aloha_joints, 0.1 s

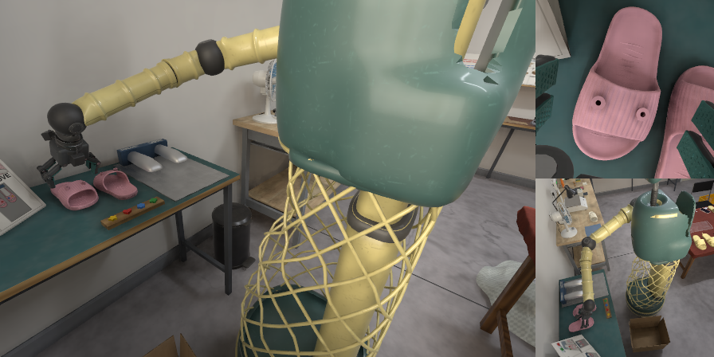R joints 76 -14 71 64 56 68 89, 755 381 877, 45 2 -89, 5 -100 1, 112. Torso joints 831. Base. Camera -172 645 1289, 47 -75 -46, -83 -56 7
[1.332, -0.244, 1.237, 1.124, 0.976, 1.182, 1.556, 1.00, 0.831, 0.000, 0.000, 0.000]

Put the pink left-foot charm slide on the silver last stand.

[1.325, -0.245, 1.233, 1.113, 0.971, 1.172, 1.554, 1.00, 0.831, 0.000, 0.000, 0.000]
